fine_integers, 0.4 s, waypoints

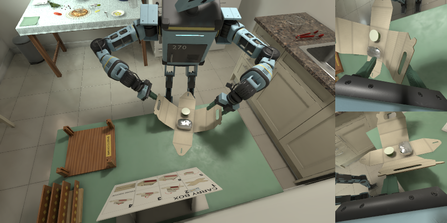R 473 -191 114, 13 75 -65, 99 -17 0, 0. L 575 133 139, -7 -41 -91, 16 90 -41, 78. Base. Camera 1087 -153 873, -57 2 -82, 1 100 2
47262,-19063,11387,-18656,-15758,-8635,0,57509,13261,13936,-2606,-30216,6514,7842,0,0,0

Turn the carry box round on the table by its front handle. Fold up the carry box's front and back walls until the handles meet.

48017,-14863,14170,-17289,-14626,-10124,25,56407,7499,17787,-2602,-30219,6502,10014,-13,8,-1
